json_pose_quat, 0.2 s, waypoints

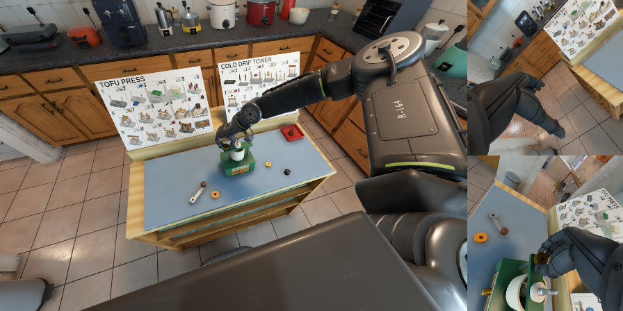R 516 -109 969, 0 -1 -100, 44 90 -1, 18, tips 12 22 104, 20 53 105, 5 52 105, -8 33 50, -18 33 45. L 325 489 1186, 0 0 -100, -100 0 0, 81, tips 13 10 103, 18 -89 104, 3 -89 105, -11 -90 102, -24 -88 86. Base. Head -17 54. Camera 122 -20 1465, 56 -17 -81, -29 -96 0
{"right": {"position": [0.516, -0.109, 0.969], "rotation": [0.000, -0.223, -0.975, 0.003], "gripper": 0.018, "thumb": [0.012, 0.022, 0.104], "index": [0.020, 0.053, 0.105], "middle": [0.005, 0.052, 0.105], "ring": [-0.008, 0.033, 0.050], "little": [-0.018, 0.033, 0.045]}, "left": {"position": [0.325, 0.489, 1.186], "rotation": [0.001, 0.707, -0.707, 0.000], "gripper": 0.081, "thumb": [0.013, 0.010, 0.103], "index": [0.018, -0.089, 0.104], "middle": [0.003, -0.089, 0.105], "ring": [-0.011, -0.090, 0.102], "little": [-0.024, -0.088, 0.086]}, "base": [0.000, 0.000, 0.000], "head": [-0.299, 0.949]}

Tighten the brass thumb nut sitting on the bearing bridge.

{"right": {"position": [0.515, -0.110, 0.969], "rotation": [-0.001, -0.286, -0.958, 0.001], "gripper": 0.003, "thumb": [0.015, 0.036, 0.100], "index": [0.019, 0.045, 0.103], "middle": [0.005, 0.045, 0.102], "ring": [-0.008, 0.033, 0.049], "little": [-0.018, 0.034, 0.044]}, "left": {"position": [0.326, 0.489, 1.186]}}
